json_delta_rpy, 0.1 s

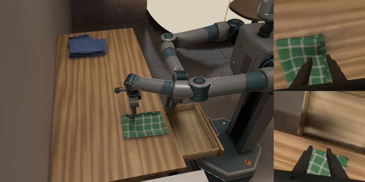R 575 65 877, 12 -7 -99, -10 99 -9, 44. L 784 40 872, -6 -9 -99, -7 -99 9, 45. Base. Camera 979 1013 1972, -16 -71 -68, -98 21 0

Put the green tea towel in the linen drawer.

{"right": {"position": {"x": 7.5, "y": -1.9, "z": -1.3}, "rotation": {"roll": 0.0, "pitch": -0.3, "yaw": -2.0}}, "left": {"position": {"x": 0.1, "y": 0.4, "z": -0.1}}}
